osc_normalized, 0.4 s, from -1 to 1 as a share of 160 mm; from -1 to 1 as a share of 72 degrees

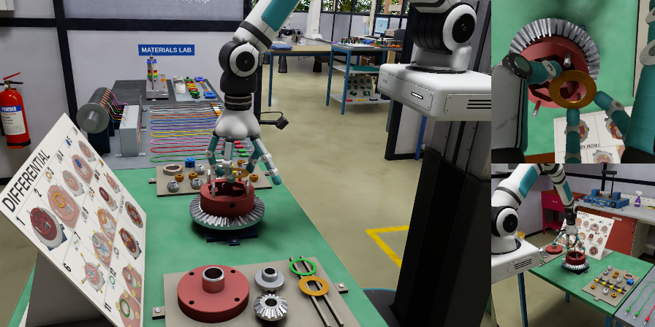R 584 166 156, 0 0 -100, 86 51 0, 55, tips 0 -35 146, 104 -33 136, 21 28 146, -21 29 146, -104 -33 136. Base. Camera 639 1008 513, -8 -92 -37, -100 8 2

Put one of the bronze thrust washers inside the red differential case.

[0.101, -0.209, -0.168, 0.000, 0.003, 0.050, 0.49, 0.000, 0.000, 0.000, -0.011, -0.001, 0.004, 0.000, 0.000, 0.000, 0.000, 0.000, 0.000, 0.011, -0.001, 0.004, 0.000, 0.000, 0.000]
